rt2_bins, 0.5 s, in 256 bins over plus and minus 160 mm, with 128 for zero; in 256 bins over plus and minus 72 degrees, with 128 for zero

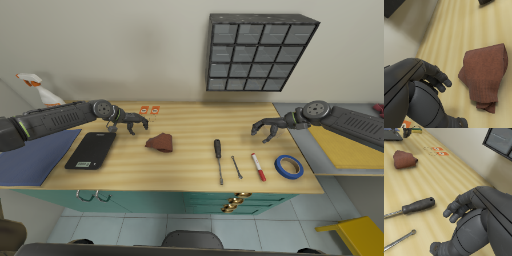R 492 -271 1041, -28 34 -90, 77 64 0, 40, tips 13 13 104, 18 66 106, 3 65 105, -11 66 102, -23 68 92. L 549 269 997, 0 1 -100, -62 79 1, 50, tips 13 -8 104, 18 -71 105, 3 -71 105, -10 -71 102, -23 -73 92. Base. Head 2 49. Camera 132 2 1499, 66 2 -75, 3 -100 0

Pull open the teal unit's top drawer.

0 128 128 128 128 128 128 128 128 128 128 128 128 128 128 128 128 128 128 128 128 128 128 129 137 134 128 128 96 96 128 128 128 128 128 128 128 128 128 128 128 128 128 128 128 128 128 128 128 128
